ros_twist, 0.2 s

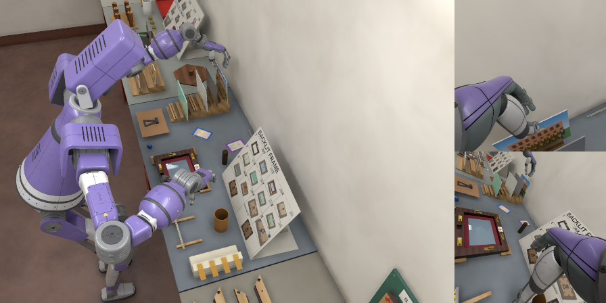R 402 -253 183, 6 6 -100, 71 70 8, 96, tips 15 -12 123, 21 106 124, 4 106 125, -13 107 122. L 682 362 251, 16 -27 -95, -98 1 -17, 22, tips 15 -28 124, 21 -65 125, 4 -66 125, -13 -66 121. Base. Camera 150 -1142 1388, 25 63 -73, 95 -32 4

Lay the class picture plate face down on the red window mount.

right_twist: {linear: {x: 0.000, y: 0.000, z: 0.000}, angular: {x: 0.00, y: 0.00, z: 0.00}}
right_gripper: {position: 0.096}
right_thumb: {thumb_x: 0.000, thumb_y: 0.000, thumb_z: 0.000}
right_index: {index_x: 0.000, index_y: 0.000, index_z: 0.000}
right_middle: {middle_x: 0.000, middle_y: 0.000, middle_z: 0.000}
right_ring: {ring_x: 0.000, ring_y: 0.000, ring_z: 0.000}
left_twist: {linear: {x: 0.005, y: 0.007, z: -0.002}, angular: {x: 0.02, y: 0.01, z: 0.03}}
left_gripper: {position: 0.022}
left_thumb: {thumb_x: 0.000, thumb_y: 0.000, thumb_z: 0.000}
left_index: {index_x: 0.000, index_y: 0.000, index_z: 0.000}
left_middle: {middle_x: 0.000, middle_y: 0.000, middle_z: 0.000}
left_ring: {ring_x: 0.000, ring_y: 0.000, ring_z: 0.000}
cmd_vel: {linear: {x: 0.000, y: 0.000}, angular: {z: 0.00}}
